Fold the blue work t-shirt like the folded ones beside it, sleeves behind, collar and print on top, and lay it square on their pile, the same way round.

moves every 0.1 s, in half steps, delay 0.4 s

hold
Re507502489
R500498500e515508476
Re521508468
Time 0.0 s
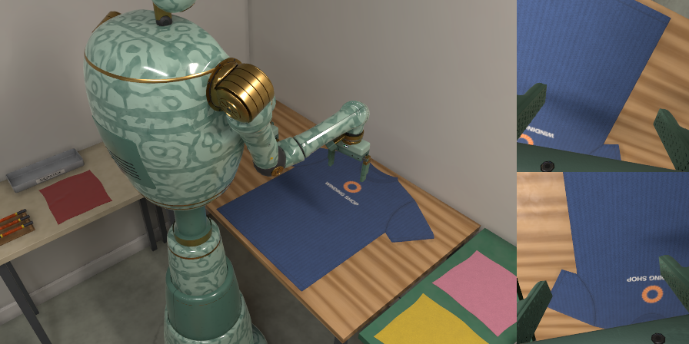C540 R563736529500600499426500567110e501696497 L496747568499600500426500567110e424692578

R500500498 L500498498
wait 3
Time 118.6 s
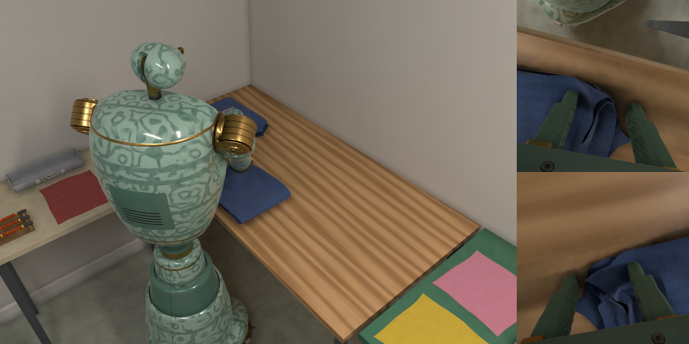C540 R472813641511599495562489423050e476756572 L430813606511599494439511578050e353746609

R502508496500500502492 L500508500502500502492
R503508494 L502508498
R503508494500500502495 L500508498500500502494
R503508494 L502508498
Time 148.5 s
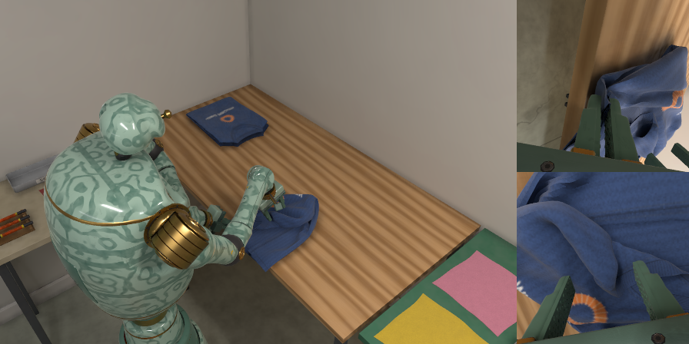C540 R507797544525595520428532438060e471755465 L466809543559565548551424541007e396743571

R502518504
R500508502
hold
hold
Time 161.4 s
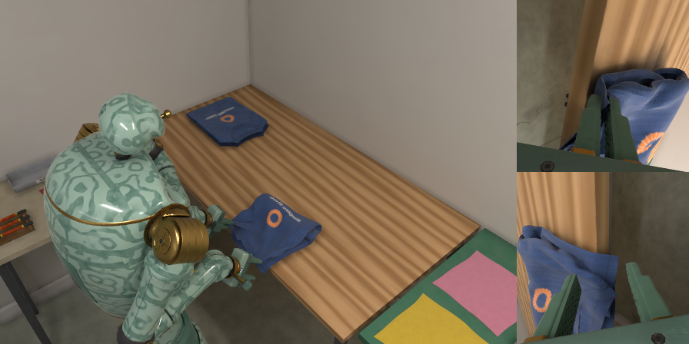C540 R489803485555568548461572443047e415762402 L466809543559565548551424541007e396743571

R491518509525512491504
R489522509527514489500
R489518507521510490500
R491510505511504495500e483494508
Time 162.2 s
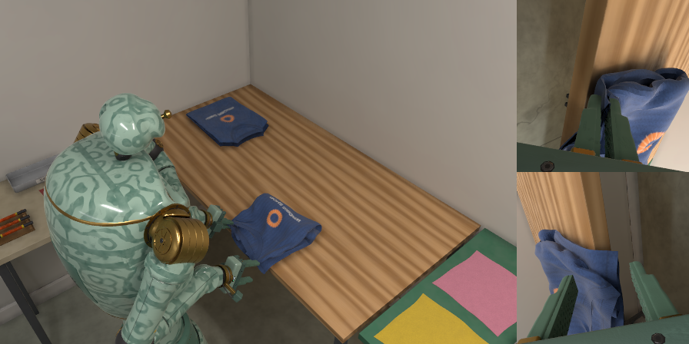C540 R487807488566552554463585463054e415760398 L466809543559565548551424541007e396743571

R494504503
hold
hold
hold
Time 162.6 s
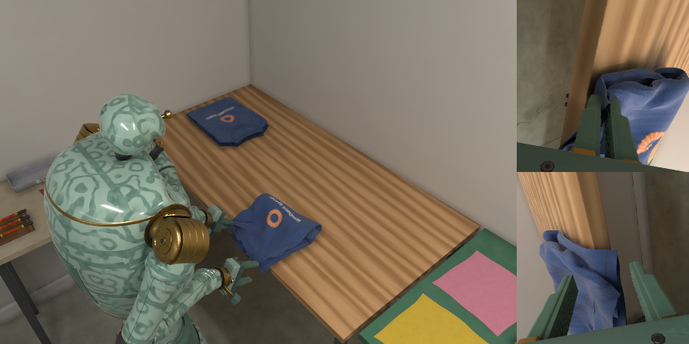C540 R487808488568548555463588469054e415760398 L466809543559565548551424541007e396743571

R501502506500500500507
R506506513500500500520
R508508521
R511510525500500500512e516516520
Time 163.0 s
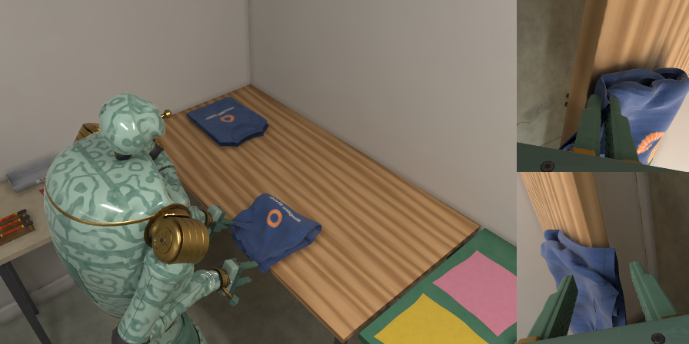C540 R486809488569547556463588471054e413760399 L466809543559565548551424541007e396743571

R511510529e528518517
R513510529500500500504e530518517
R515510528e534518516
R513510529e538518514
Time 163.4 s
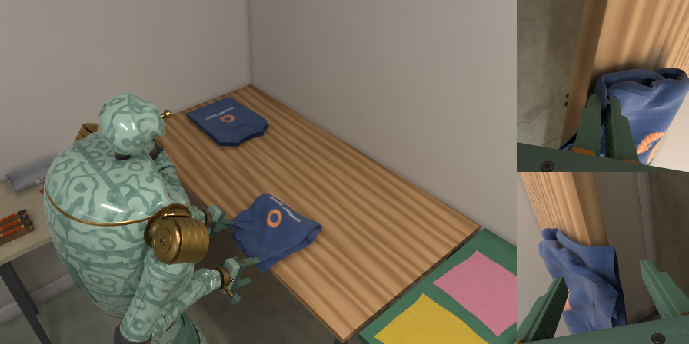C540 R487810491569547556464588471074e414761402 L466809543559565548551424541007e396743571

R515506528e534516516
R519506526e525512521
R521504524e525512521
R522500520e534512512
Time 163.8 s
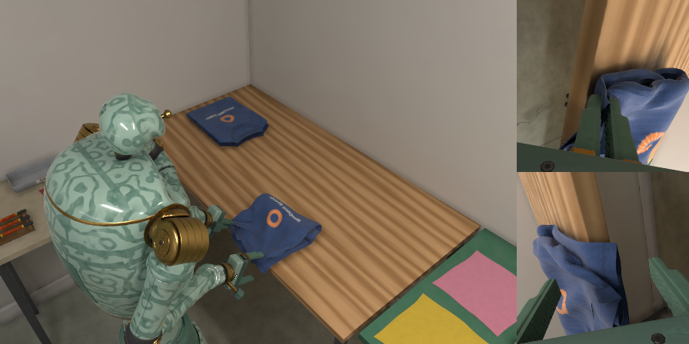C540 R490813497569547556464588471090e420765406 L466809543559565548551424541007e396743571

R520498514e531510507
R515496510e521506508
R507498507e509504507
Re502502504
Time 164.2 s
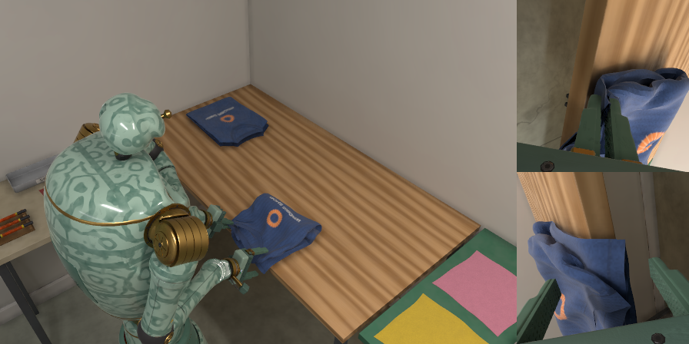C540 R494814503569547556464589471090e426768410 L466809543559565548551424541007e396743571

hold
hold
hold
hold
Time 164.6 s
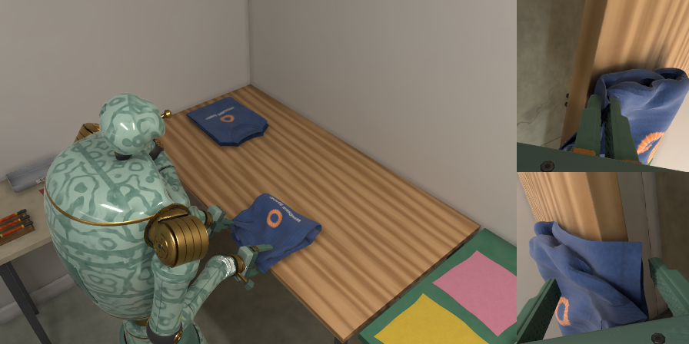C540 R497814506569547556464588471090e431769412 L466809543559565548551424541007e396743571

R498496498500502500497
R498494496500502500493
R496492496
R493490495500500500495
R491488493
R491488493500500500493
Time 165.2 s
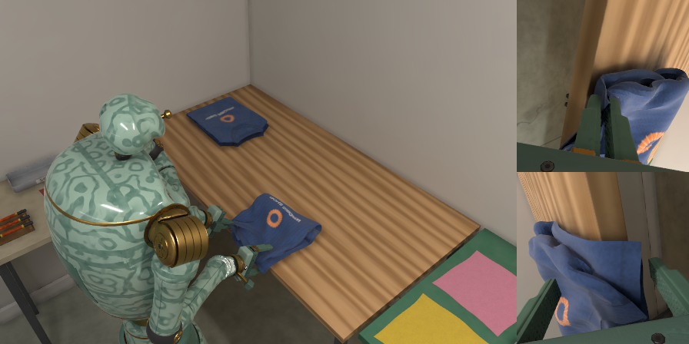C540 R497814506569547555464588471089e430769412 L466809543559565548551424541007e396743571

R491488493
R491490493500500500494
R493490495
R496488496500500500491
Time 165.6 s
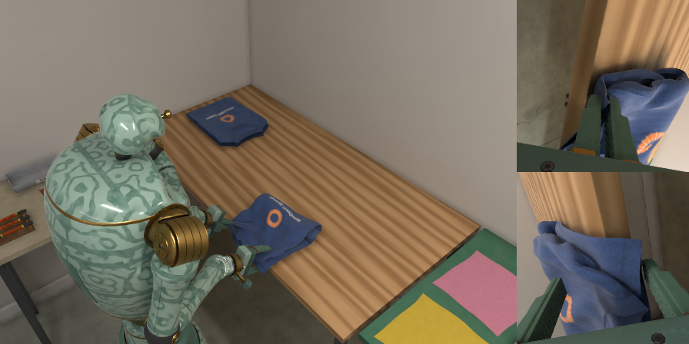C540 R496812505569547555463588471078e429769410 L466809543559565548551424541007e396743571

R498486498
R498484498500500500494
R500488500
R502490502500500498497
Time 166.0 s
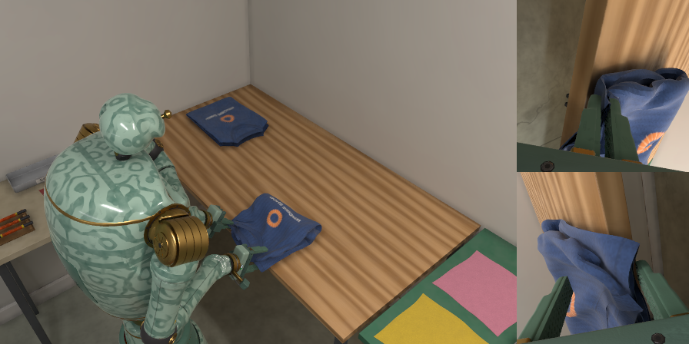C540 R494809503569547555463588471065e427768409 L466809543559565548551424541007e396743571

R507490505
R511492509500500500500
R513496511
R511498509
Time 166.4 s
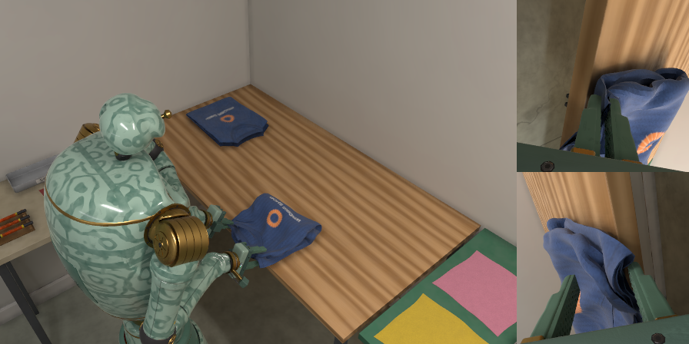C540 R494807503569547555463588471050e427768408 L466809543559565548551424541007e396743571

R511498507
R511498509500500500497
R511500509
R511502509
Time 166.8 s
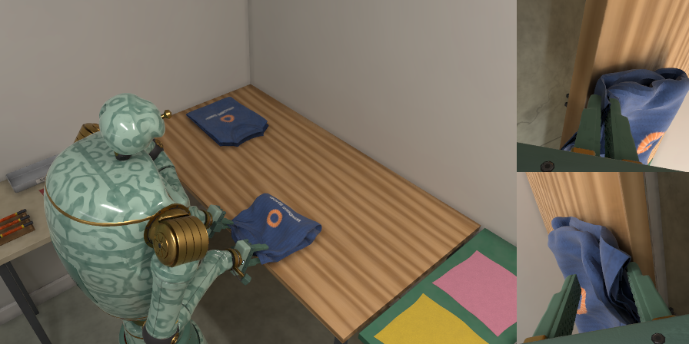C540 R496805505569547555463588471047e429769409 L466809543559565548551424541007e396743571

R509500507
R506500503
R502500502
hold
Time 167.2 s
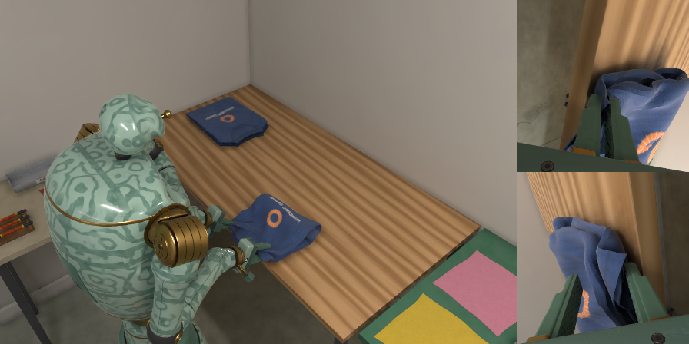C540 R498805507569547555463588471044e431770411 L466809543559565548551424541007e396743571

hold
hold
R498500498500500500496
R498502498500500500489
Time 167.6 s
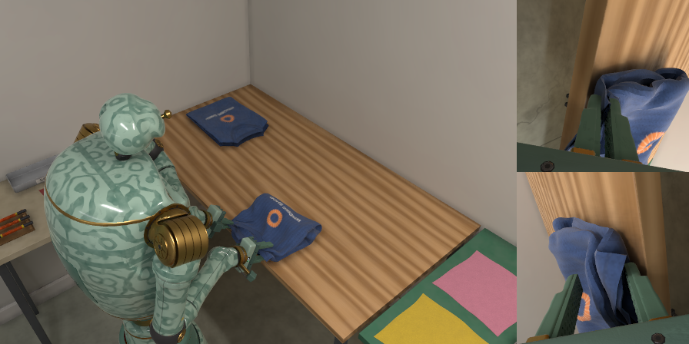C540 R500805508569547555463588471044e433770412 L466809543559565548551424541007e396743571

R498504498
R496506496500500500490
R496508496500500500490
R496508496500500500493
R496508496
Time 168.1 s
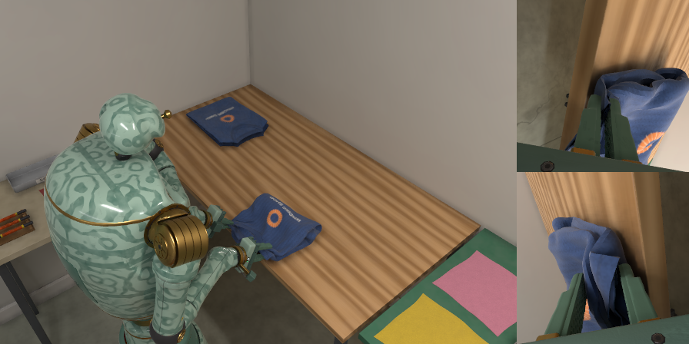C540 R499806508569547555463588471033e432770412 L466809543559565548551424541007e396743571

R496506496500500500493
R496506496
R496506496502500500495
R496506496
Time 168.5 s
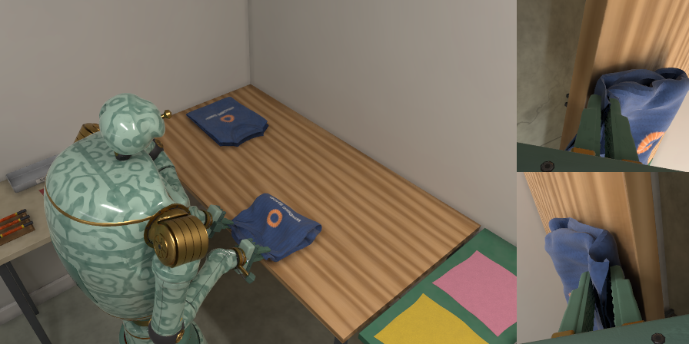C540 R498807507569547555463588470017e432770412 L466809543559565548551424541007e396743571

R496508496
R498506496
R498504496
hold
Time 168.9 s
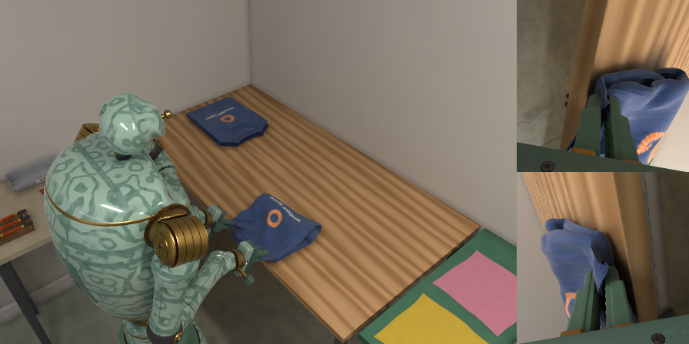C540 R497809506569547555464588471007e431769411 L466809543559565548551424541007e396743571

hold
hold
hold
R500490502498500502500 L502488502502500498500e504492504
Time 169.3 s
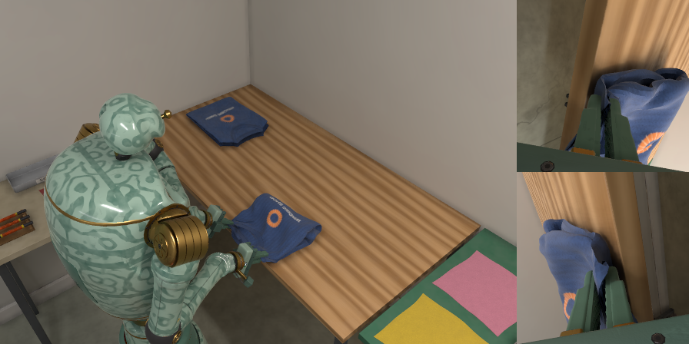C540 R497810506569546555464589471007e430769411 L466809543559565548551424541007e396743571

R504476504 L507476505
R509462505498500502500 L511462507
R511450507496500504500 L513452511
R513444511 L515448512
R515446512496500502500 L515450512
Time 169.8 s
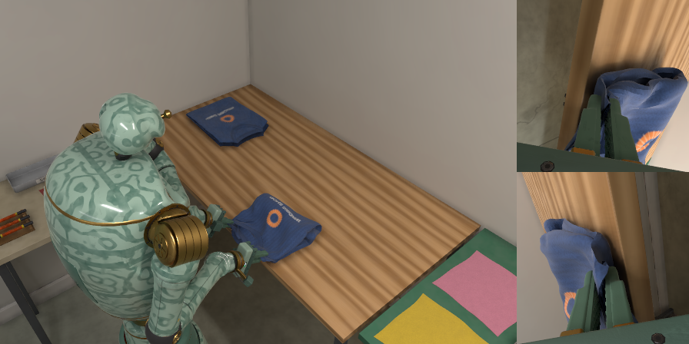C540 R497808506569547555463588471007e430769411 L466807543560564548550423540007e397743572

R515446512 L518448514502500498500e508476515
R516446514498498502500 L520448514e510474515
R518448516 L520448516e508474513
R520450516500500502500 L520450516502500498500e507476511
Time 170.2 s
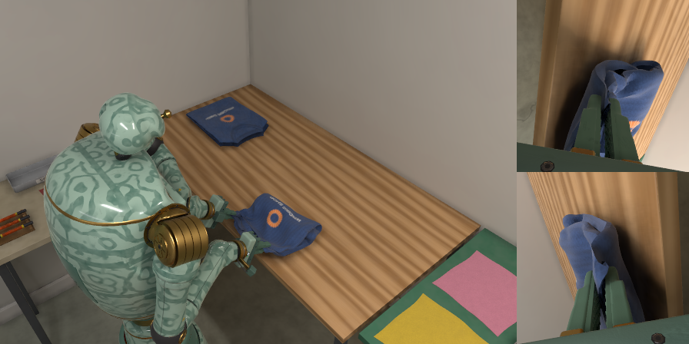C540 R500798508568549554461587469007e433770411 L469797546560564548550424540007e397739575

R522450516 L522450516e507476511
R522448518498500502500 L522450518e507474511
R524448519 L522450518e507472511
R524450519 L522450518502500498500e509472511
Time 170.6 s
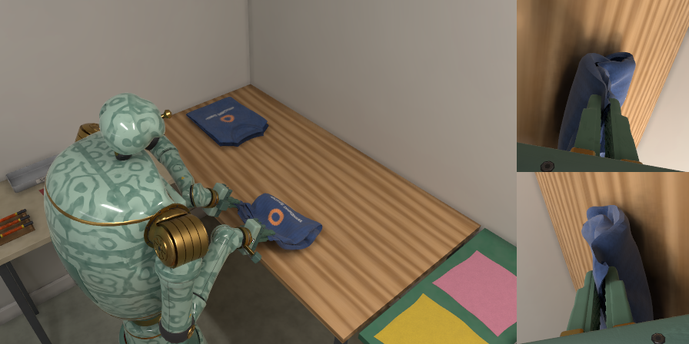C540 R504787511567551554460586468007e438771415 L473786549560563548549423540007e398733578

R524452519498502502500 L524450519
R524452517e535498542 L522450520
R524450517e548496535 L522448518502500498500
R524450519e546492535 L524450517
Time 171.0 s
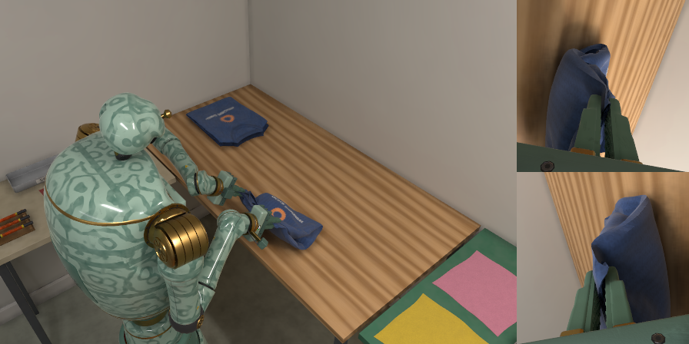C540 R509776515566552554459585467007e443772423 L478775553561563549549422539007e399728581

R524450519e535490540 L524450517502500498500
R524450517 L522450520502500498500
R522452518e540488536 L522452520504500498500
R524452519502500498500e548486531 L524450519
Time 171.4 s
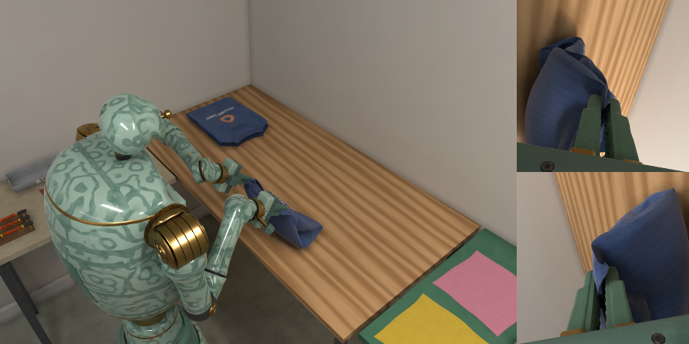C540 R514765519566553553459585467007e451771431 L483765557562561549548421538007e401721583

R526450519 L526448517502500498500
R524450519 L524450517502500496500
R522450520 L524450519504500496500
R524450519502500498500 L525450521
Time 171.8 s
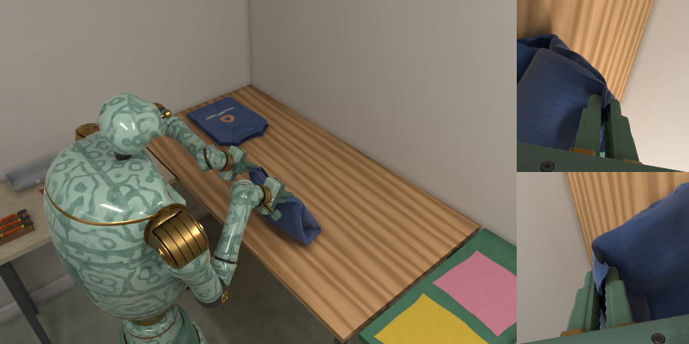C540 R519755524566553553459585467007e459769440 L488754561563559550547420537007e403715584

R526450519 L524450519502500498500
R526450519 L524450519502500496500
R524450519e536472532 L524452517504500496500
R524452519502500498500e535470528 L524450519
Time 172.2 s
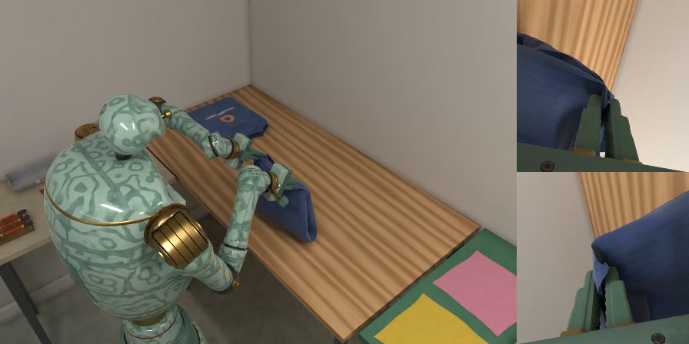C540 R525745528567552553459585468007e467765448 L494744566564557551545418536007e404710585

R526452519 L526450519504500496500
R526450519502498498500 L527450521504500496500
R524452519502498498500 L525454521504500496500
R527452521504500498500 L524452519504500496500
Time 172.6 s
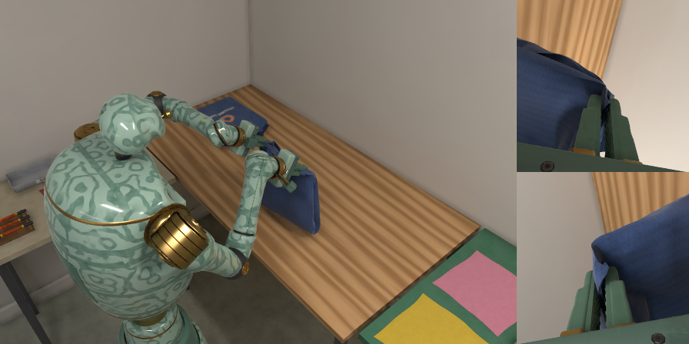C540 R530734533567551553460586468007e474759456 L499733570565555552543417534007e406704585

R527452521 L526452519504500496500e510472497
R524454519502500498500 L526452519504500496500
R520462516 L520460516
R515472510 L513472511502500498500
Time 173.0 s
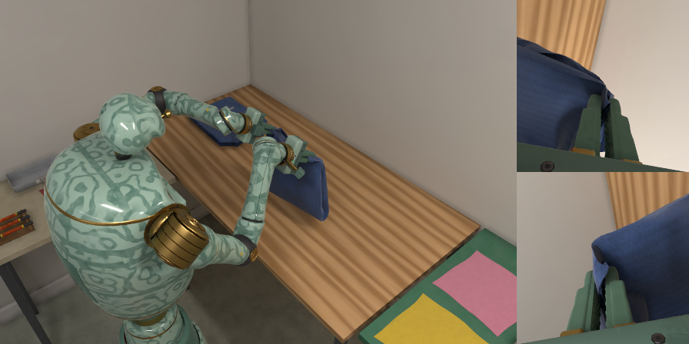C540 R536724537568550554462587469007e480752463 L505723575566552553541415533007e408700585

R507484505 L507484505
hold
hold
hold
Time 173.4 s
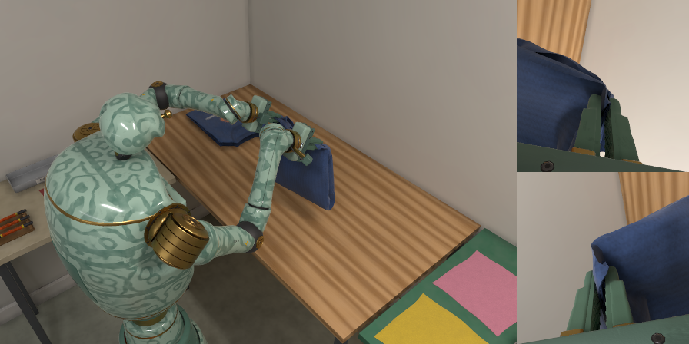C540 R542716542568548555462588470007e485745469 L510714579567550554539413531006e410694584

hold
hold
hold
hold
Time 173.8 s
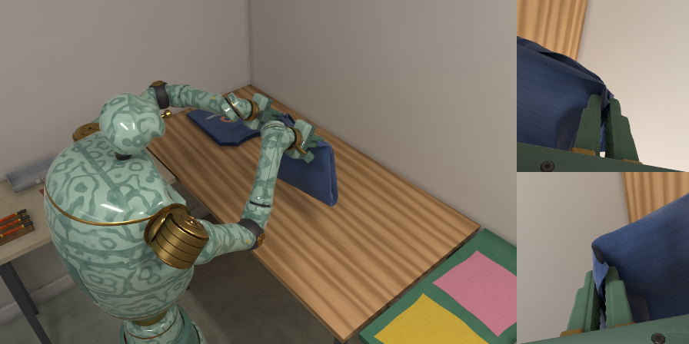C540 R542714542568548555462588470007e485743470 L511713579568550554539413531006e411694584

hold
hold
hold
hold
